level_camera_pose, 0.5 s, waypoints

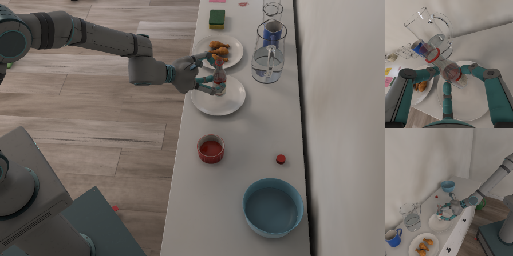R 18 954 889, 80 50 34, -20 75 -62, 47, tips 0 -32 177, 34 23 179, -25 10 176. Camera 1868, -5 81 58, 100 7 0
R504739472580550534480575438047t500500500i500500500m500500500

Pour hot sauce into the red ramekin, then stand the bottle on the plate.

R504744474579550535480576438032t500508497i485485493m509502497
